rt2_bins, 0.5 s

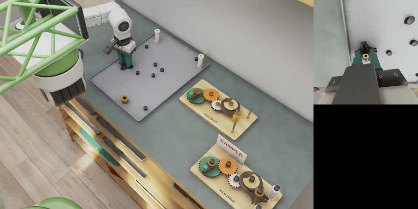R 721 208 848, 0 -1 -100, 23 -97 1, 26. Base. Camera 87 -632 1916, 42 43 -80, 70 -71 -2

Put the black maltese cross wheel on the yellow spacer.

0 128 128 128 128 128 128 255 128 128 128
